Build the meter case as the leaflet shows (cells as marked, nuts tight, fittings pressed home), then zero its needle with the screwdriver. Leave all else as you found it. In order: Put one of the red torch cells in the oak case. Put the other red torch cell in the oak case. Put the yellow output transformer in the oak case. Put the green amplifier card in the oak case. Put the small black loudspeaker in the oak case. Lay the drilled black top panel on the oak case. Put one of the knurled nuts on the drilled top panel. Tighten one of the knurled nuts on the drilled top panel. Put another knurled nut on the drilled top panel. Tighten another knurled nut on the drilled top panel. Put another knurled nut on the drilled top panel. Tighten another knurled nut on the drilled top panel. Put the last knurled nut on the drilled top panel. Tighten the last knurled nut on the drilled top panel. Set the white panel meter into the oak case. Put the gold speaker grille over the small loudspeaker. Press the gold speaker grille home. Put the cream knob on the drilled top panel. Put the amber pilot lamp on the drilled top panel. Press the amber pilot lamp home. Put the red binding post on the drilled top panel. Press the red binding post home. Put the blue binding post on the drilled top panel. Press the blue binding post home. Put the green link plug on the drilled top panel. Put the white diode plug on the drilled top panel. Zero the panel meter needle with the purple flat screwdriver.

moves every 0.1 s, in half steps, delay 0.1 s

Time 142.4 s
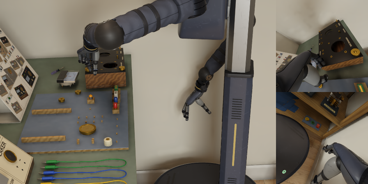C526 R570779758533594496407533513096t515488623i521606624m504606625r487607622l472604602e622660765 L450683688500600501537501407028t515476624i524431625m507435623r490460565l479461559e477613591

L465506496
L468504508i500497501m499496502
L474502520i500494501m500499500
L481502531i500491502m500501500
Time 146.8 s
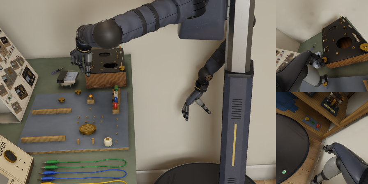C526 R569779758533594496407533513096t515488623i521606624m504606625r487607622l472604602e622661765 L443683687500600500537500407028t515476624i523437624m505429625r490460565l479461559e476612592

L497502536i501489502
L515502537i502486503
L528500529i503487502e491498515
L535500520i503493501
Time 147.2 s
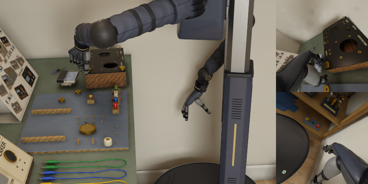C526 R569779758533594496407534513096t515488623i521606624m504606625r487607622l472604602e622661765 L443684693500600500538500407032t515476624i523426626m506430625r490460565l479461559e473613596

L517498514i501501500
L503502512i499505499
L497502508i499506499
L498500503
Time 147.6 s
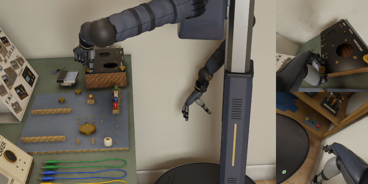C526 R569779758533594496407534513096t515488623i521606624m504606625r487607622l472604602e622661765 L446684696500600500537500407032t515476624i524427626m506430626r490460565l479461559e472613598

Li500502500
hold
hold
L502500494
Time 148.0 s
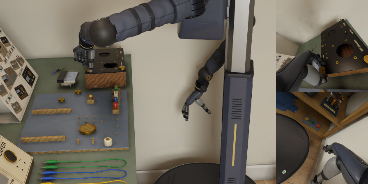C526 R569779758533594496407533513096t515488623i521606624m504606625r487607622l472604602e622661765 L446684696500600500537500407031t515476624i524430625m506430625r490460565l479461559e472613599

L507500491
L517500498
L525500507
L530500503
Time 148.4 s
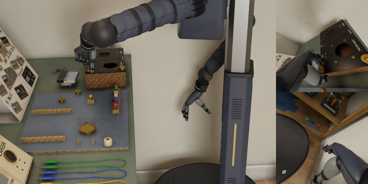C526 R569779758533594496407534513096t515488623i521606624m504606625r487607622l472604602e622661765 L448684696500600500537500407032t515476624i524430625m506428626r490460565l479461559e472613597

L529500495m500503499
L522500482m500503499
L514500473
L501500470m500501500
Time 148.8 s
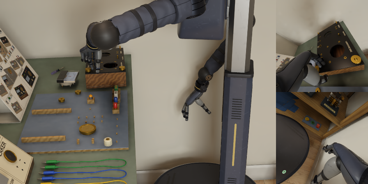C526 R569779758533594496407534513096t515488623i521606624m504606625r487607622l472604602e622661765 L453684694500600500537500407031t515476624i524430625m506430625r490460565l479461559e474614595

L488500473
L476500482
L465502486
L461504485m499497501
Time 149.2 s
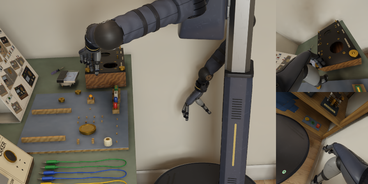C526 R570779758533594496407533513096t515488623i521606624m504606625r487607622l472604602e622661765 L452683689500600500537501407029t515476624i524430625m507435624r490460565l479461559e476613591

L463504486
L465506496m499492502
L467504507
L474502520i499494501m500499500e482494526
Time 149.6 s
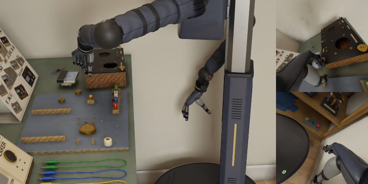C526 R569779758533594496407533513096t515488623i521606624m504606625r487607622l472604602e622661765 L445684687500600501537501407028t515476624i524436624m506429625r490460565l479461559e476612591

L481502531i500491502m500501500
L496502535i500487503
L513502535i502484503m500501500
L529502531i503483503
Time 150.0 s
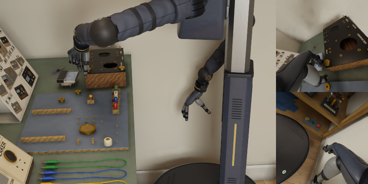C526 R569779758533594496407534513096t515488623i521606624m504606625r487607622l472604602e622660765 L441684691499600500538500407028t515476624i521437624m506429625r490460565l479461559e473612595

L538502522i502489501
L535500514i501500500
L529500512i500506499
L529502502i500508499
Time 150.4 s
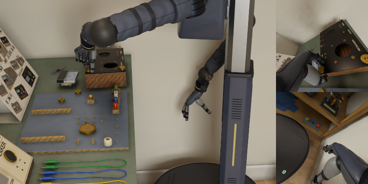C526 R569779758533594496407533513096t515488623i521606624m504606625r487607622l472604602e622661765 L448684696500600500537500407035t515476624i524423626m506428626r490460565l479461559e472613598

L529500492m501503499
L524498483
L514498475
L501500470m500501500
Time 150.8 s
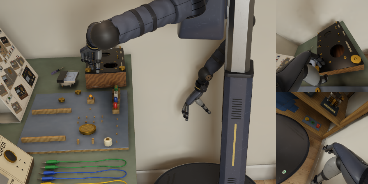C526 R569779758533594496407533513096t515488623i521606624m504606625r487607622l472604602e622660765 L454684694500600500537500407031t515476624i524430625m507431625r490460565l479461559e474614595

L489502471
L476502482m499500500
L467502487
L460502486
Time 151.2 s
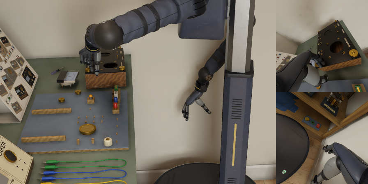C526 R570779758533594496407533513096t515488623i521606624m504606625r487607622l472604602e622660765 L452684689500600501537501407028t515476624i524430625m507435624r490460565l479461559e476613591

L461504485m499493502
L464506495m499492503e491490511
L467504507
L467502520i500494501m500500501
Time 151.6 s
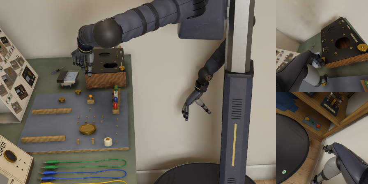C526 R569779758533594496407533513096t515488623i521606624m504606625r487607622l472604602e622661765 L445684687500600500537500407028t515476624i524436624m506429626r490460565l479461559e476611591

L471502531i500491502m501502499
L488502539i500489502
L509502540i501489502
L527500531i500498500
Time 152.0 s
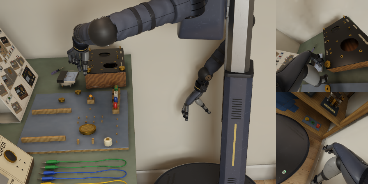C526 R569779758533594496407534513096t515488623i521606624m504606625r487607622l472604602e622661765 L441684693500600500537500407032t515476624i523428626m507430625r490460565l479461559e472612597

L534500519i500502500
L522500507i500504499
Li500503500
L500500500
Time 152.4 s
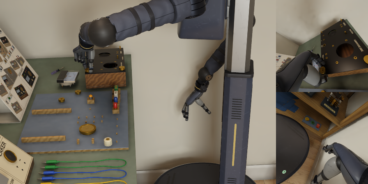C526 R569779758533594496407533513096t515488623i521606624m504606625r487607622l472604602e622660765 L446684697500600500537500407031t515476624i523429625m507430625r490460565l479461559e471613599

hold
Lt500497500i500504500m500504500
L500500500t500489500i500512500m500511500
Li500513500m500511500
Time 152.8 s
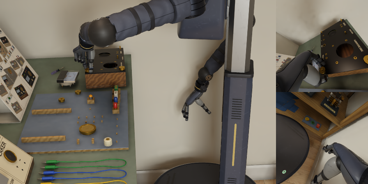C526 R569779758533594496407534513096t515488623i521606624m504606625r487607622l472604602e622660765 L446684697500600500537500407028t515474624i523432626m507432625r490460565l479461559e471613599

Lt500490500i500506500m500502500
Lt500498499i500502499m499503498
Lt501490497i499504498m499506497r500500499l500499499
Lt501484494i499509497m499511496r500500497l501500497
